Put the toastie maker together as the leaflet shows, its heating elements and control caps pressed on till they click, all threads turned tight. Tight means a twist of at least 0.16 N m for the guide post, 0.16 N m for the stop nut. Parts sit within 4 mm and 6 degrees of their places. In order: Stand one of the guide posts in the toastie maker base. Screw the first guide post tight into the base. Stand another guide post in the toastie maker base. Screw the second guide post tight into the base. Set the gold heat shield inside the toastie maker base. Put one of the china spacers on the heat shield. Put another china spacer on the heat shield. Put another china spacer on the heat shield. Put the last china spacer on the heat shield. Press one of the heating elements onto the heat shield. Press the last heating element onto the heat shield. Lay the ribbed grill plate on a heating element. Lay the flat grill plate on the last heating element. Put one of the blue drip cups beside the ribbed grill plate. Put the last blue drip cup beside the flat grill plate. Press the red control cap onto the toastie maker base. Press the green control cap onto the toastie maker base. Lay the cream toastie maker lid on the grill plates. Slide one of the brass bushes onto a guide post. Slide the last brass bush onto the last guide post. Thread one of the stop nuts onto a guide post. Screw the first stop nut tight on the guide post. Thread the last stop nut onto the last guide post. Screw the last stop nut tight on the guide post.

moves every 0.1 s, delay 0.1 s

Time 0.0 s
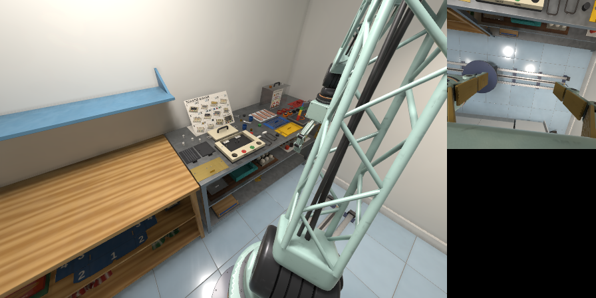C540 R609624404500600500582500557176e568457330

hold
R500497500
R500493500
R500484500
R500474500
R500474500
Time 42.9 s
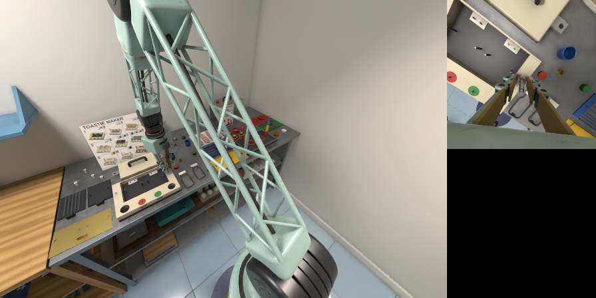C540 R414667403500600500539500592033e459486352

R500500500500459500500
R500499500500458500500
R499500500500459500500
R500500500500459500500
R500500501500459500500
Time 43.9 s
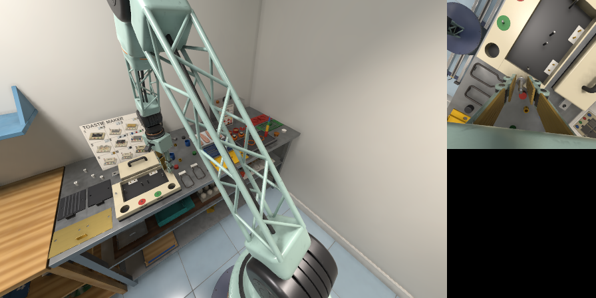C540 R414667403500600500410500543032e459486352

R500500500500459500500
R500500500500459500500
R500500500500459500500
R500500500500461500488
R500500499500473500500
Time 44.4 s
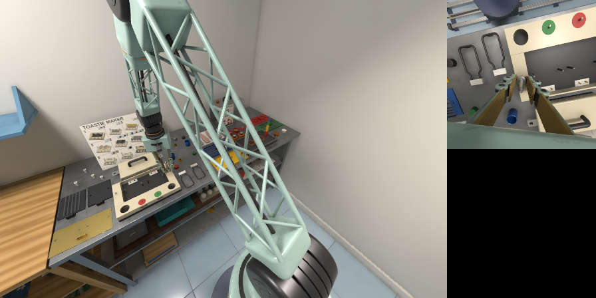C540 R414667403500600500405500468032e459486352

R500500499500486500500
R500500500
hold
hold
R499500500500500500493
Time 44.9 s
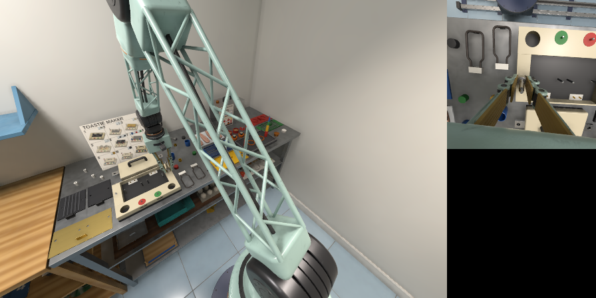C540 R414667403500600500413500451025e459486352

R499500500500500500504
hold
hold
R499500500500518500500
R499500500500535500500
R499500500500542500500
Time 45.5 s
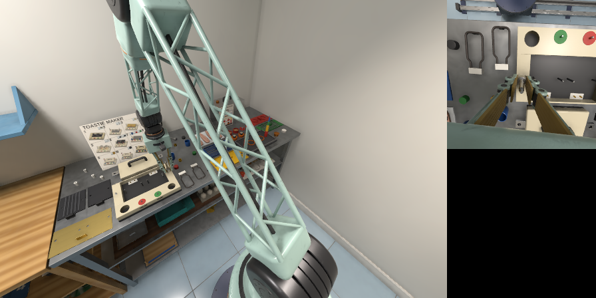C540 R414667403500600500409500458025e459486352

R499500500500542500500
R499500500500542500500
R499500500500542500500
R499500500500543500500
R498500500500543500500
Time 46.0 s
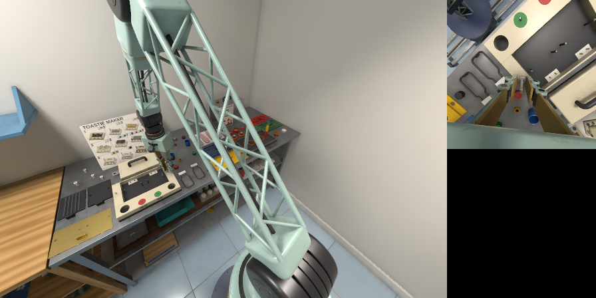C540 R414667403500600500405500532025e459486352

R498500500500542500500
R498500500500542500500
R498500500500543500500
R498500500500543500500
R498500500500542501500
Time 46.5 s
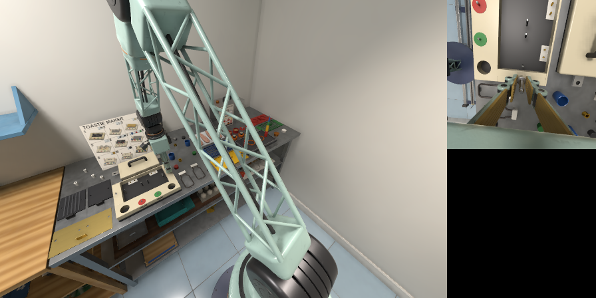C540 R414667403500600500454500589025e459486352

R498500500500542501500
R498500501500543501500
R498500501500543500500
R498500501500542500500
R498500501500542501500
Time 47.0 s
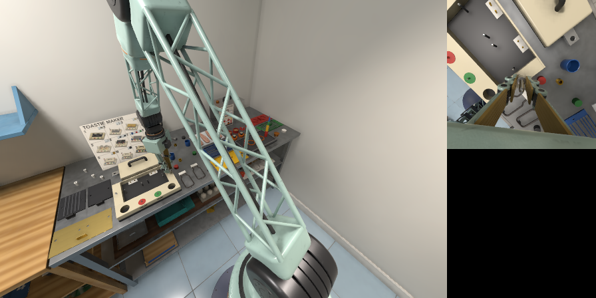C540 R414667403501600500529500596025e459486352

R498500501501542501500
R498500501501543501500
R498500501500543500500
R498500501500542501500
R499500501500542501500
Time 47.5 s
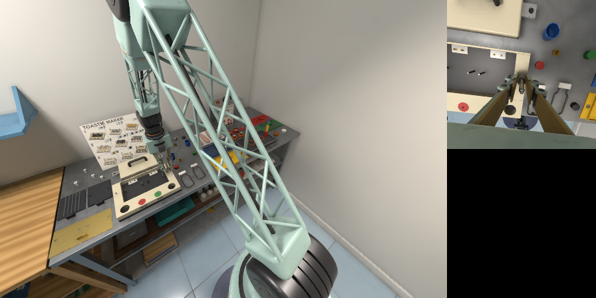C540 R414667403501600500590499543025e458486352

R499500501501542501500
R499500501500543500500
R499500501500543500500
R499500501500542500500
R499500501501542500500
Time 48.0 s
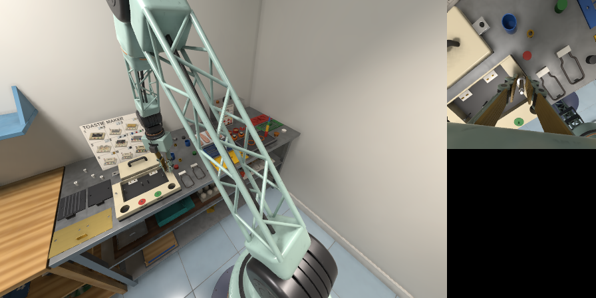C540 R414667403501600500597499476025e459486352

R499500501501543500500
R499500501500543501500
R499500501500542501500
R499500501500542500500
R499500501501542500500
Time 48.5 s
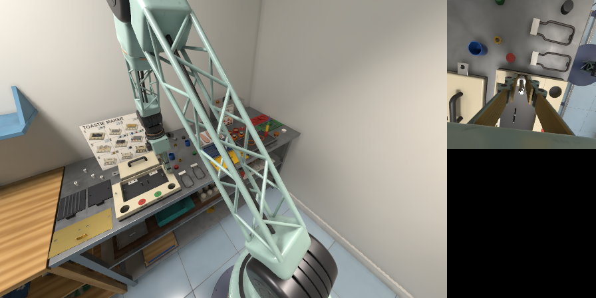C540 R414667403500600499553499415025e459486352

R499500501501542500500
R499500501500543501500
R499500501500543501500
R499500501500542501500
R499500501500540500510
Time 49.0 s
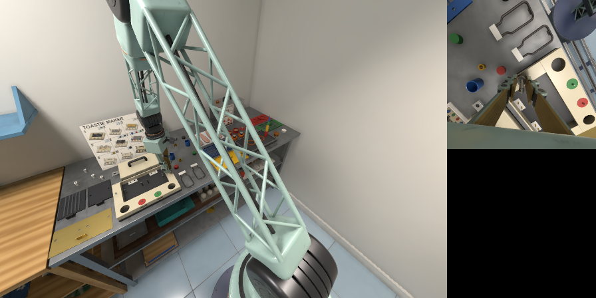C540 R414667403500600500479500402025e459486352

R499500501500528500507
R499500500500515500500
hold
R500500500
hold
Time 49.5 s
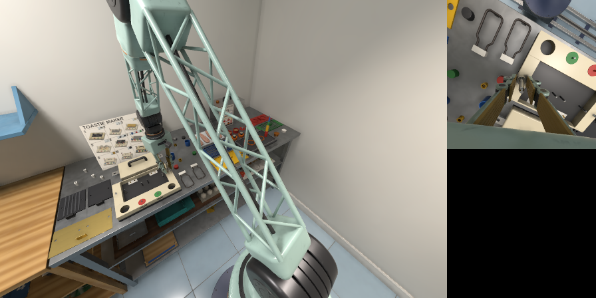C540 R414667403500600500441500419032e459486352

hold
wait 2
R500500500500484500500
R500500500500467500500
R500500500500459500500
R500500500500458500500
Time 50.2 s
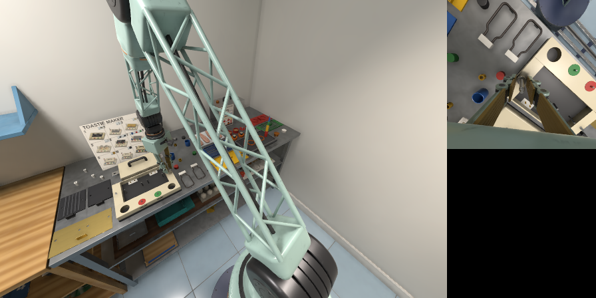C540 R414667403500600500475500403032e458486352

R500500500500458500500
R500500500500458500500
R500500500500459500500
R500500500500459500500
R500500500500459500500
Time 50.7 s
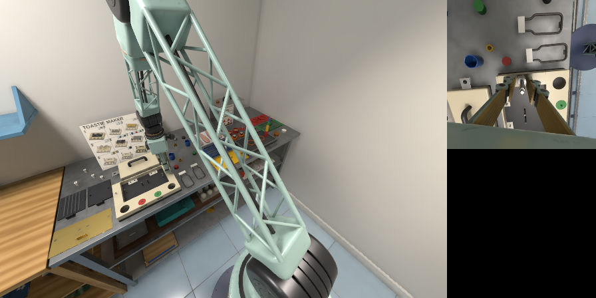C540 R414667403500600500550500413032e458486352

R500500500500459500500
R500499500500459500500
R500499500500458500500
R500500500500459500500
R500501500500459500500
